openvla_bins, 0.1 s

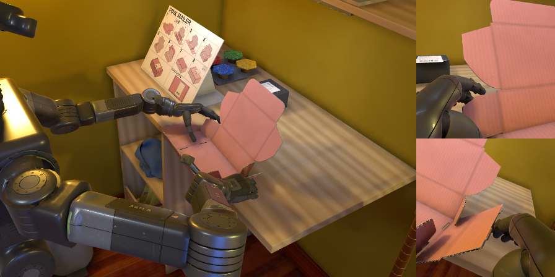R 59 160 1202, -5 51 86, 83 -46 32, 96, tips 15 -12 123, 21 106 124, 4 107 125, -13 107 121, -28 103 103. L -5 -31 1528, 57 82 -2, -81 56 -13, 79, tips 27 11 123, 21 -105 124, 6 -62 125, -12 -106 122, -28 -104 102. Base. Camera 1797, 4 -81 -58

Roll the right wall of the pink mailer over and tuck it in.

128 128 128 128 128 128 254 128 128 128 128 128 128 128 128 128 128 128 128 128 128 128 128 128 128 128 128 128 205 128 128 128 128 128 128 128 128 128 128 128 128 128 128 128 128 128 128
